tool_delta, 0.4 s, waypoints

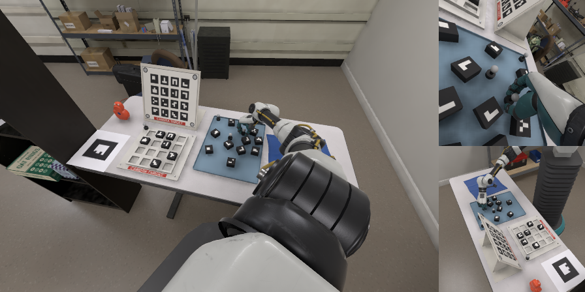R 139 711 662, 0 100 0, -74 0 68, 17, tips 15 30 124, 24 62 125, 6 63 125, -10 41 63, -21 40 57. Base. Head -50 51. Camera 732, 0 78 62, 100 0 0

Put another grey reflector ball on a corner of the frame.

R508502445500500497485t501511497i499495499m500495498r500500497l500501497 B500500500
